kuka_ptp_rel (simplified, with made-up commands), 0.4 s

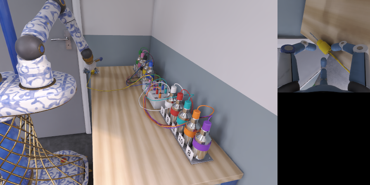R joints -74 54 -22 113 136 37 37, 322 495 28, 13 64 -76, -15 -74 -65, 44, tips 0 -30 133, 26 15 132, -26 15 132. Torso joints 558. Base. Camera 319 -874 559, 25 85 -47, 97 -25 6

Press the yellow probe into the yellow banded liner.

PTP_REL {A1 0.27, A2 3.01, A3 0.75, A4 -3.32, A5 0.86, A6 -0.47, A7 0.23}
